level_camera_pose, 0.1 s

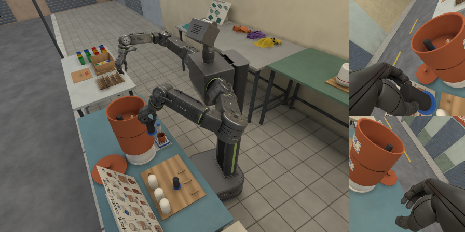R -419 672 1256, 0 100 0, -49 0 -87, 22, tips 13 22 105, 20 57 105, 5 56 105, -8 34 56, -18 33 50. L -190 650 707, 0 100 0, 99 0 -17, 29, tips 13 -19 104, 20 -60 105, 5 -61 105, -9 -35 47, -18 -35 43. Base. Camera 1858, -7 66 75, 99 11 0
R395668564500600500451500413022t500500500i500500500m500500500r500500500l500500500 L452663427500600500599500483029t500500500i500500500m500500500r500500500l500500500 B500500500

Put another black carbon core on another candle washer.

Rt500499499l500500499 L444655439500600500600500495014t501485496i499508498m501510497
